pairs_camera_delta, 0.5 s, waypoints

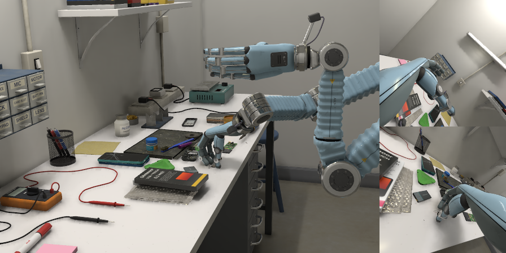R 71 107 1459, 2 97 24, -67 -16 72, 22, tips 16 70 129, 25 108 128, 6 108 128, -11 109 123, -28 112 106. L 102 -186 1192, -50 -20 84, 86 -20 47, 108, tips 16 -23 126, 25 -155 127, 7 -155 127, -11 -156 122, -28 -156 103. Camera 519, -3 -96 -27

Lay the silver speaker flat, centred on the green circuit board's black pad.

R: position x=+0 y=+0 z=+0 rotation rx=+0.1 ry=+0.0 rz=+0.0 grip=-20 thumb thumb_x=+0 thumb_y=+15 thumb_z=-4 index index_x=+0 index_y=-6 index_z=+0 middle middle_x=+0 middle_y=-5 middle_z=+0 ring ring_x=+0 ring_y=-5 ring_z=+0 little little_x=+1 little_y=-5 little_z=+0 | L: position x=-1 y=+0 z=+0
